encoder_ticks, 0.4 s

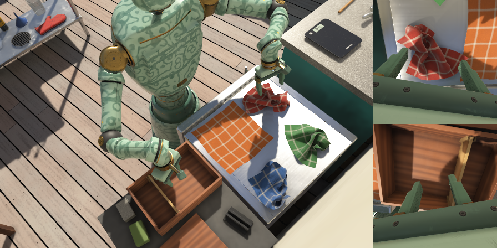R joints 61 40 -26 95 164 163 112, 539 -330 156, 13 4 -99, 37 -93 1, 50. L joints 76 51 -62 117 110 -119 86, 493 230 140, 26 -3 -97, -23 -97 -3, 95. Torso joints 307. Base. Camera 901 -427 1177, -43 23 -87, 63 77 -10
2744,2502,1754,3127,3914,3901,3326,50,2918,2625,1345,3374,3303,694,3024,95,307,0,0,2048

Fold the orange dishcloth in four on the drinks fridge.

2784,2449,1692,3095,3927,3890,3223,50,2927,2554,1349,3287,3331,667,2831,85,307,0,0,2048
